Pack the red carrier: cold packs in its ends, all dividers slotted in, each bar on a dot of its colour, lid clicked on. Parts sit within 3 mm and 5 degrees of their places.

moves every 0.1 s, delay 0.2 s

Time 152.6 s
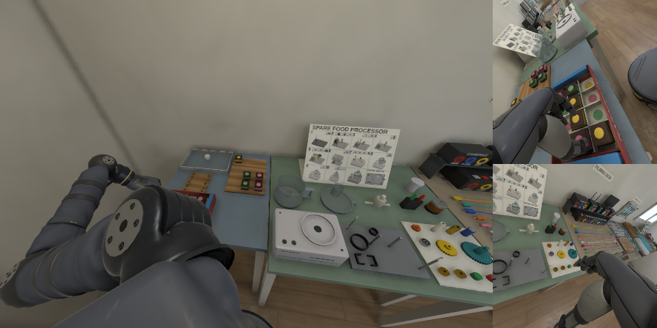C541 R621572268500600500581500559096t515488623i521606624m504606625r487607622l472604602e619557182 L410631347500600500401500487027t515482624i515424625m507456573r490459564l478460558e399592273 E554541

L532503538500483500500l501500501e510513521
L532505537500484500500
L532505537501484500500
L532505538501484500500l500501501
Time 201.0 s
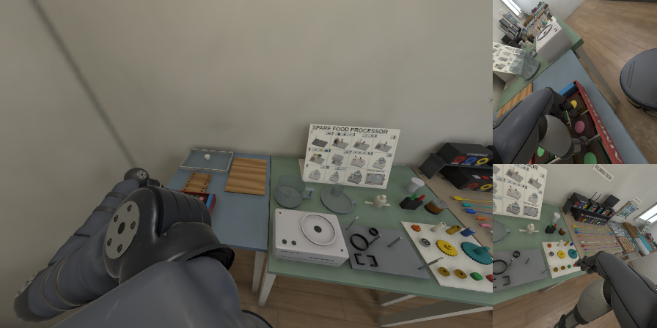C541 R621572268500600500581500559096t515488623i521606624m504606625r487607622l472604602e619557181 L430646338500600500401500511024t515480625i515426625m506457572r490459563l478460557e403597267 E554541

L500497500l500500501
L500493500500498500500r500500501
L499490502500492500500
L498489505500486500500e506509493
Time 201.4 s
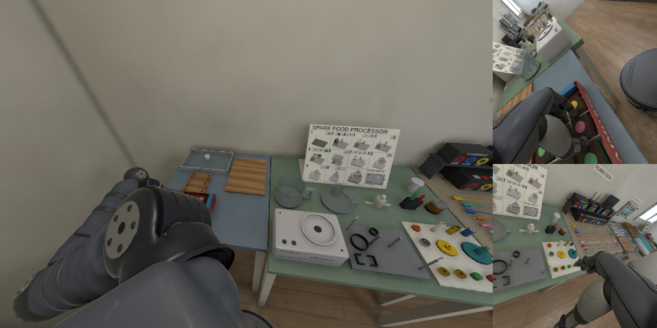C541 R621572268500600500581500559096t515488623i521606624m504606625r487607622l472604602e619557181 L430645338500600500401500511024t515481625i515426625m506457574r490459565l479461559e403597267 E554541

L497487510500483500500e511515497
L495485516500482500500e508510502
L492483522500482500500
L490481526500483500500
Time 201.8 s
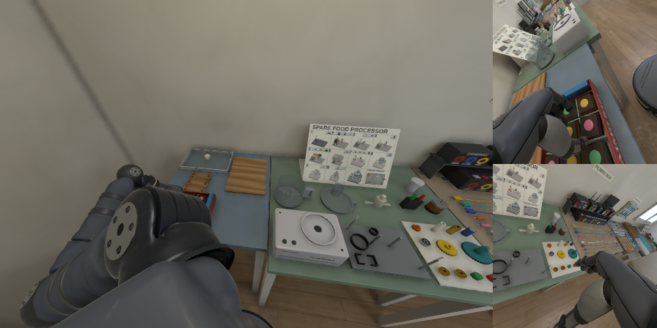C541 R621572268500600500581500559096t515488623i521606624m504606625r487607622l472604602e619557182 L429639343500600500401500486024t515481625i515426625m506457574r490459566l478461559e405601266 E554541

L489479531500483500500
L489479532500483500500
L490481527500483500500
L492485521501483500500
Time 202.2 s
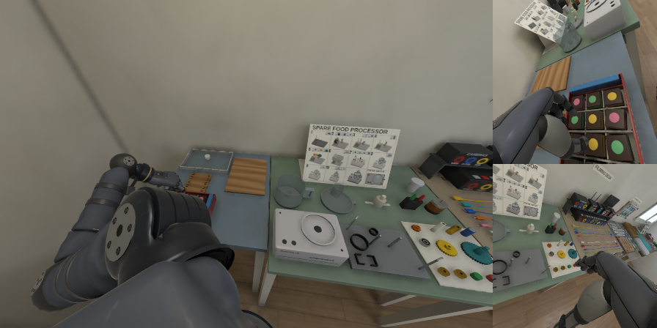C541 R621572268500600500581500559096t515488623i521606624m504606625r487607622l472604602e619557181 L424630355500600499408500460024t515481625i515426625m506457574r490459566l478461559e404599273 E554541

L496491513501484501500
L498496506500487501500
L499499502500493500500
hold
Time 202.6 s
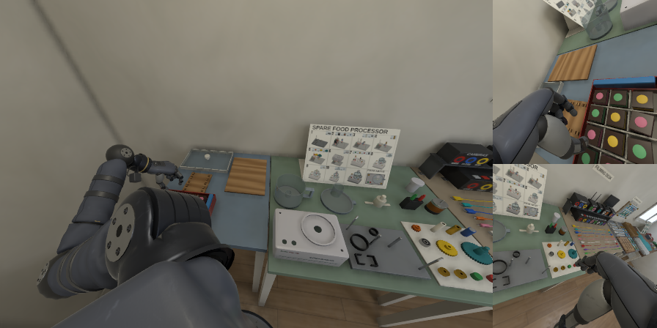C541 R621572268500600500581500559096t515488623i521606624m504606625r487607622l472604602e619557181 L422625362500600500419500442024t515481625i515426625m506457574r490459566l478461559e404599276 E554541

hold
L502503496500505499500t500495500i500503500
L503507492501510498500t500494500i500504500
L504510489501513498500t500494500i500504500
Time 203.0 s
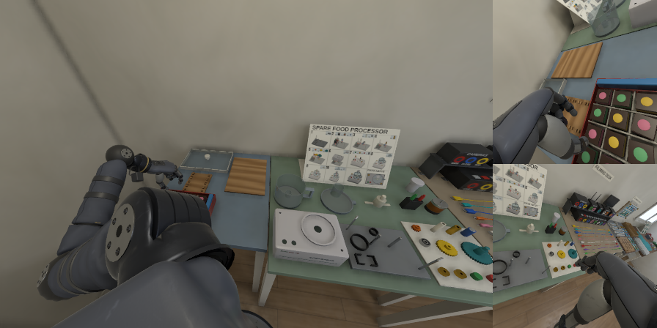C541 R621572268500600500581500559096t515488623i521606624m504606625r487607622l472604602e619557181 L422625362500600500421500439024t515480625i515426625m506457574r490459566l478461559e404599275 E554541

L505512487501515498500t500495500i500504500
L506515485501515497500t500495500i500504500
L507517483500515497500t500495500i500504500
L507517482500515497500t500495500i500504500
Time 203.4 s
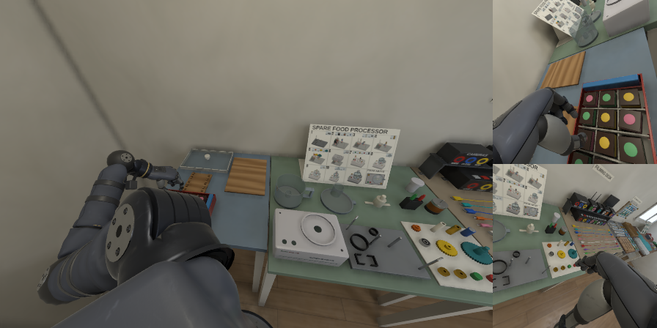C541 R621572268500600500581500559096t515488623i521606624m504606625r487607622l472604602e619557181 L424631356505600501409505459013t515472625i516431625m506457574r490459566l478461559e405601273 E554541

L507516483501516497500t500495500i500504500
L506515485501516497500t500495500i500504500
L505513488500516497500t500495500i500505500
L503511491500516497500t500495500i500505500
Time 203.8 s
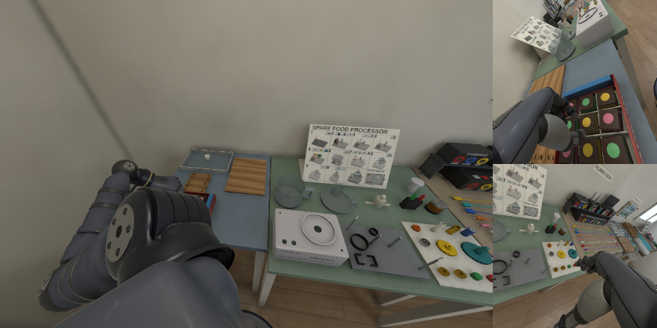C541 R621572268500600500581500559096t515488623i521606624m504606625r487607622l472604602e619557181 L427639349509600501402509483005t515466625i516436625m506457574r490459566l478461559e406602271 E554541

L502508494501516497500t499495500i500505500
L501505496501514498500t499495500i500505500
L501503498500512499500t500495499i501505500
L500501499500507499500i500505500
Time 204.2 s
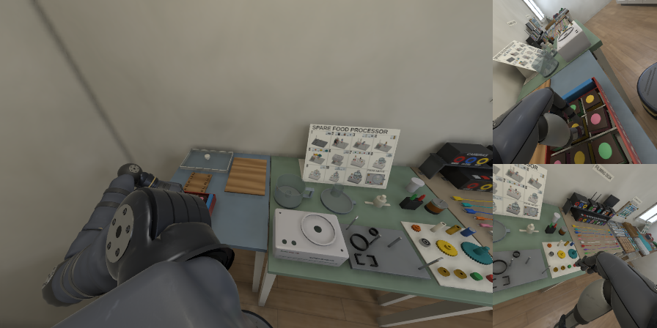C541 R621572268500600500581500559096t515488623i521606624m504606625r487607622l472604602e619557181 L429642345513599499401513506000t515460625i516442626m506457574r490459566l478461559e406601274 E554541

L500500500t500498500i500505500
L500500500t500498499i500503499
Lt500494499i501506498m500500498r500500498l501500499
L500501500m500500497r500500497l501500497
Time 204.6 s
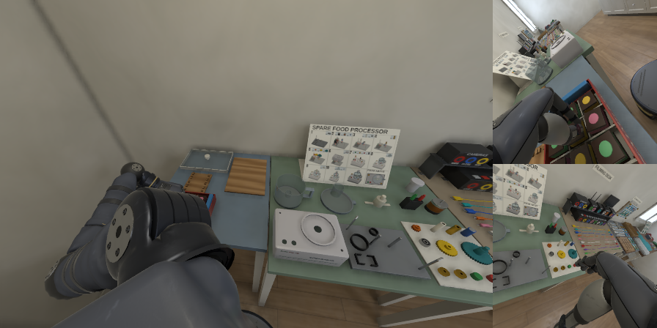C541 R621572268500600500581500559096t515488623i521606624m504606625r487607622l472604602e619557181 L429643345514599498402514512000t515458625i516446626m506457574r490459566l478461559e405601276 E554541

L501504500t501494499m500500497
L501508500t500497499i500501500m500500499r500500499l500500499
L500507500t500498499i501500500m500500501r500500501l500500501
L500505500t500497498i500501499m500500502r500500502l500500502
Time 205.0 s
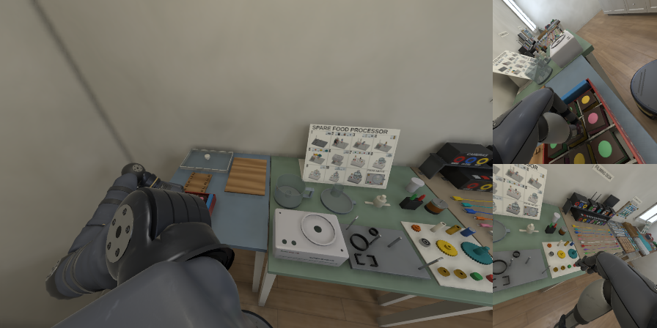C541 R621572268500600500581500559096t515488623i521606624m504606625r487607622l472604602e619557181 L429645345514599498402514512000t515460625i517449626m506457571r490459563l479461557e406602276 E554541

L500503498t501495498i501504499l500500501
L500502496i500503499m500499500r500500501
L500501496
L499500496t501494498i501503499m500500499r500500499l500500499
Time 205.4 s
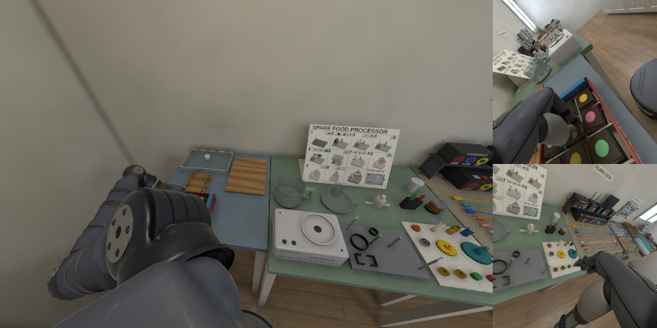C541 R621572268500600500581500559096t515488623i521606624m504606625r487607622l472604602e619557181 L429646345514599499402514512000t514460625i517449626m506457573r490460565l478461558e406602275 E554541

L499500497t501495498i501502499
Lt500497499i500501500
L500498500i500499500m500500501l501500500
L500496501i500500499r500500501l501500501
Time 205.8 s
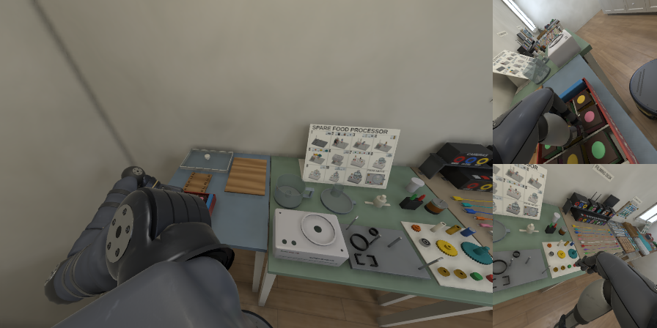C541 R621572268500600500581500559096t515488623i521606624m504606625r487607622l472604602e619557181 L429646343514599498402514512000t514460625i517449625m506456572r490460564l478461557e406602274 E554541

Lt501494498i501503499m500500499r500500499l501500500
Lt501497499i500499500m500500499r500500499
L500499500m500501500r499500500
Lt500497499m500500501r500500501l500500501
Li500499500m500500501
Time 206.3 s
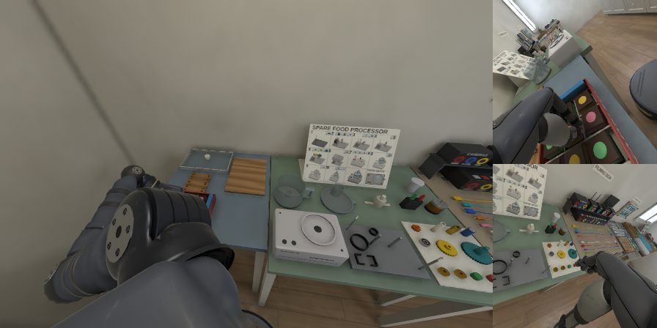C541 R621572268500600500581500559096t515488623i521606624m504606625r487607622l472604602e619557181 L429645344514599498402514512000t515461625i518450625m506456571r490460563l479461557e406602274 E554541

Lm500500501r500500501
Lm500500501
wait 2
L498495500500500502500
L495489501500500504500
L486491503501500506500
